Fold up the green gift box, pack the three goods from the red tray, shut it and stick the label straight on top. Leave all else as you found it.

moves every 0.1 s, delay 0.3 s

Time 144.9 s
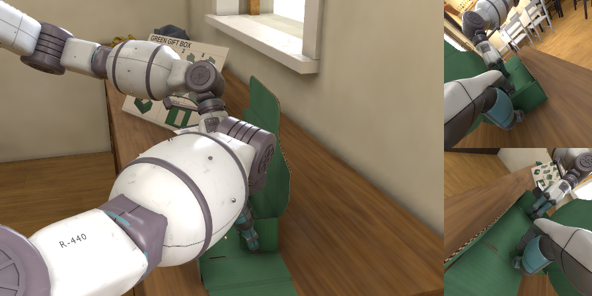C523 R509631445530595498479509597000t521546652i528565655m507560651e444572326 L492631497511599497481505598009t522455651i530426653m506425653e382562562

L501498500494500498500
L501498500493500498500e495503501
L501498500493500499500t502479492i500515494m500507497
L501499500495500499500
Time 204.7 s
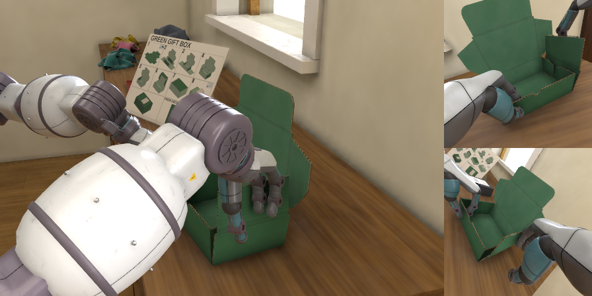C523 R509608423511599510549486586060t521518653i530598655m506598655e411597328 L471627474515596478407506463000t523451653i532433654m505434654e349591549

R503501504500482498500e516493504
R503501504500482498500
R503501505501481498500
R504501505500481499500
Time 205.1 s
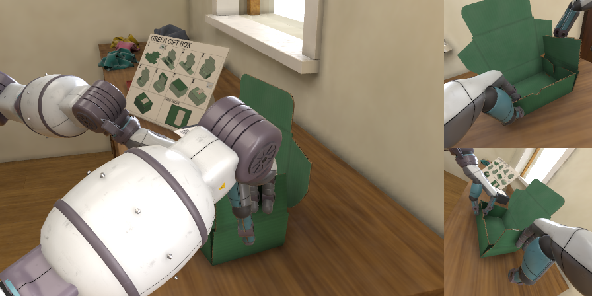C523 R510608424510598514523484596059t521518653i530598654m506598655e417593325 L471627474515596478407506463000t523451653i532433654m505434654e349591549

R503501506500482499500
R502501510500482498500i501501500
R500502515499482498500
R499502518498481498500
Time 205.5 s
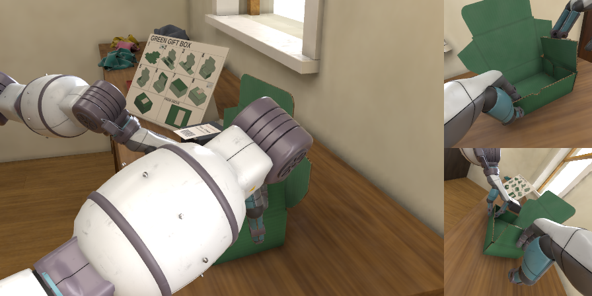C523 R510609426509598517495483598059t521518653i529598654m506598655e424589328 L471627474515596478407506463000t523451653i532433654m505434654e349591549

R499502519498481498500
R499501515499486499500
R500501508499493499500m501502500
Rm501502500
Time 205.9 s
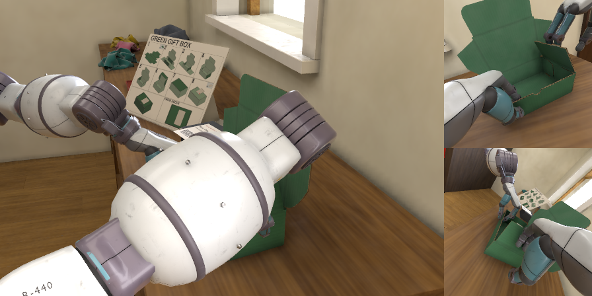C523 R510609432507598519468485594059t521518653i530598654m505597654e433586334 L471627474515596478407506463000t523451653i532433654m505434654e349591549

Ri499504501m501502500 L500506499
Rm500502500
R497504506t500504500i500498501m500497500
R491508515t500505500i500496500m499495500 Li497520491
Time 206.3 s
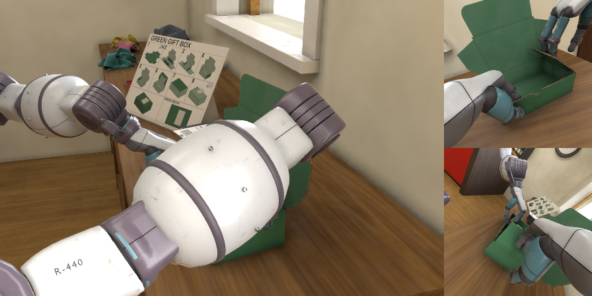C523 R510609435507598519456486589058t521518653i530596654m506597654e437584338 L471627474515596478407506463000t523451653i532433654m505434654e349591549

R488514520500502501500t500505500
R489519520t500501500i500501500m499500500
R492520516t500506499i500499500m500498500
R495520512t501514498i500494499m501496499
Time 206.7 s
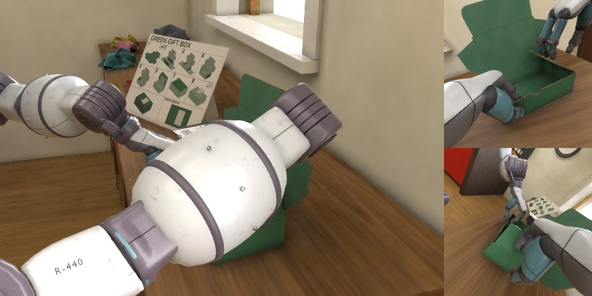C523 R509610438507598519456486589051t521521653i529589654m506595654e437585339 L471627474515596478407506463000t523450653i531433654m505434654e349591549

R498520507t501519496i500490498m501493498
R499519503t500497501i500506501m500499500
R499519502i500509502
R500519501t500495501i501510502
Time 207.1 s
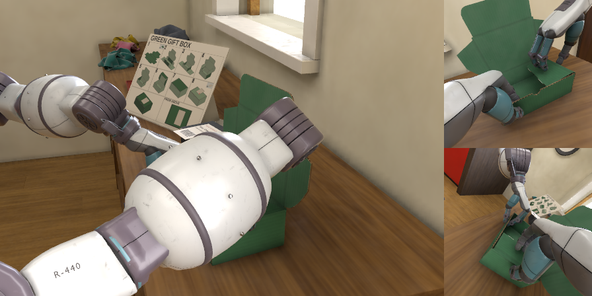C523 R505617445506598519457486589041t522527653i530586654m506592654e434589343 L471627474515596478407506463000t522450653i528433654m505434654e349591549

R501513500t500498501i501505501
R501506499t500499500
Rt500501500i500501500m500500501
Ri500499500 Lt501473488
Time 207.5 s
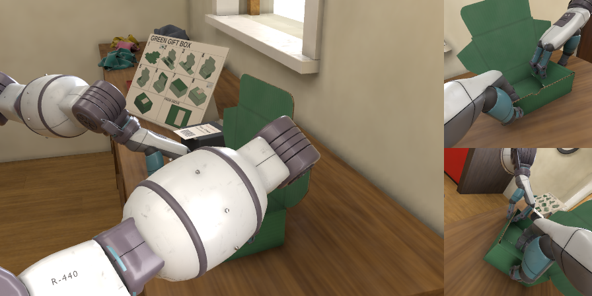C523 R505625445506598519457486589048t521524653i530593655m506591654e432590344 L471627474516596478407506463000t522450653i528433654m505434654e349591549

Ri500498499
R501502501499499500500t500504500i500495500
R502502502t500506500i500498500m500500499
R502503502499499500500t500501500
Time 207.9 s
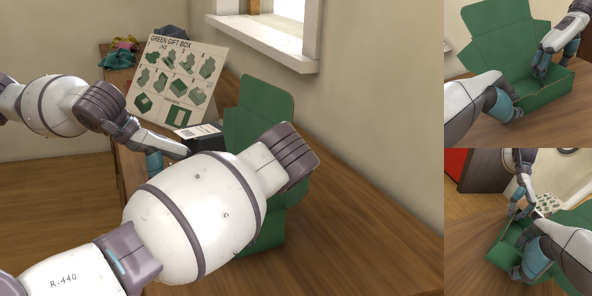C523 R505626445506598519457486589050t521524654i530595655m506592655e432591344 L471627474516596478407506463000t521450653i528433654m505434654e349591549

R502504501t500506499i499495499m500497500
R502506500499500499500m500497500
R502507499t500506499m500497500
R502507499498500499500t500507498i500495499m500497499
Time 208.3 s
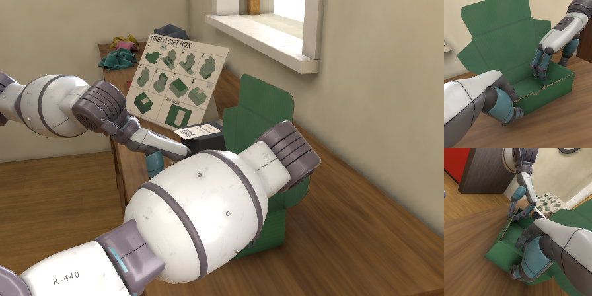C523 R505626445506598518456486589047t522526654i530594655m506592654e433590344 L471627474516596478407506463000t521450653i528433654m505434654e349591549

R502506499498500499500t500507499
R502505499498500499500t501507499i500495500m500497500
R502505498
R502504498498500499500t501507499i500495499m500497500
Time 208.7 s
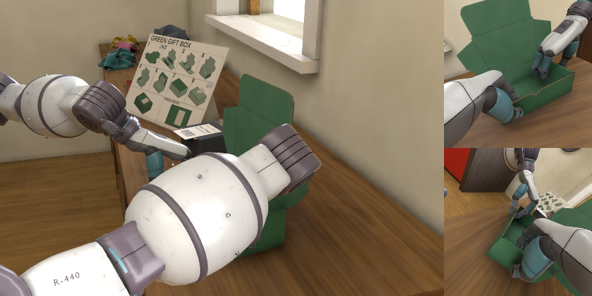C523 R506628444507598516456488589039t521530653i530590654m506589654e433590344 L471627474516596478407506463000t521450653i528433654m505434654e349591549

R502504498t500508499i500494499m500497500
R502502498498501499500t500508499i500494499m500497500
R502502498t500508498i500493499m500496499
R502501498499500499500t500508498i500492499m500495499
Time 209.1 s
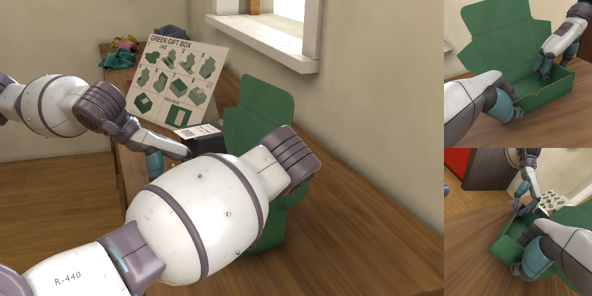C523 R506629443508599514456491589031t522535652i530586654m506586654e433590344 L471627474516596478407506463000t521450653i528433654m505434654e349591549

R502501498498500499500t501508498i500492498m500495499
Rt501509498i500491498
Rt500510498i500490498m500494499
Rt500511497i499490497m500494498 Lt500473488i501520491
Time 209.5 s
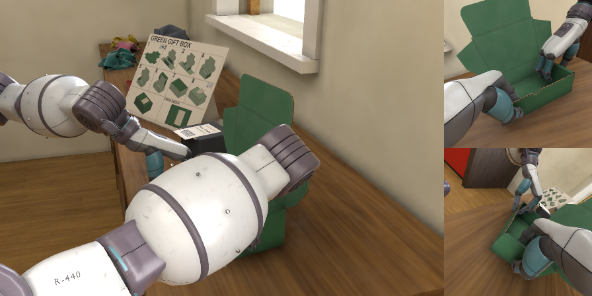C523 R507630442510599512456493590023t522540651i530583654m506583654e433590343 L471627474515596478407506463000t521450653i528433654m505434654e349591549

Rt501512497i499489497m500494498
Rt501514496i500488497m501493498
Rt501515496i500488497
Ri500487497m501492498
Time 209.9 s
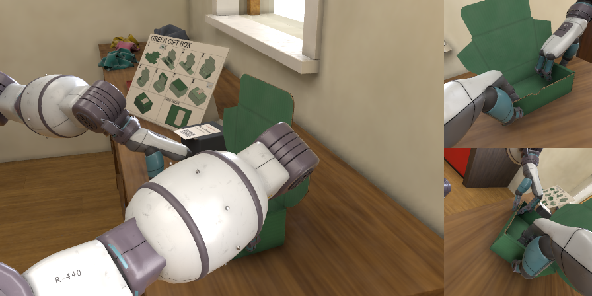C523 R507630442510599511456495590021t522540652i530582654m506581654e433589343 L471627474516596478407506463000t521450653i528433654m505434654e349591549

R502501498501500501500t501516495i499486496m500492497
R502500498504500502500
R502500497506499503500t501518494i499485495
R503499497507499504500t501520493i500484495m500490496
R503499497508499504500 L499506501
